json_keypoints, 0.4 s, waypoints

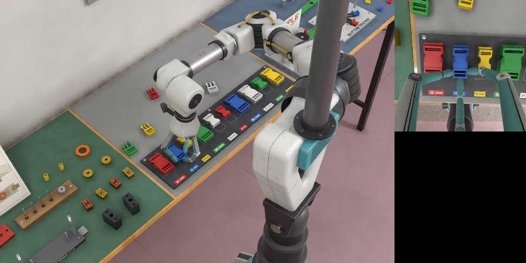R 382 -30 21, 7 -1 -100, -56 -83 -3, 24, tips 0 -24 201, 23 10 200, -5 2 200. Camera -310 765 1362, 41 -51 -76, -79 -61 -1
{"arm": {"points": [373.5, -29.1, 140.8, 394.7, -12.4, 21.8, 370.1, -48.3, 20.4], "thumb": [0.0, -24.2, 200.8], "index": [23.0, 10.3, 200.2], "middle": [-4.6, 2.3, 199.5]}}

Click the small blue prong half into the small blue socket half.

{"arm": {"points": [372.5, -27.9, 139.9, 394.6, -8.2, 20.9, 366.0, -50.5, 19.5], "thumb": [0.0, -34.1, 200.7], "index": [27.4, 11.1, 200.3], "middle": [-7.1, 4.1, 200.0]}}
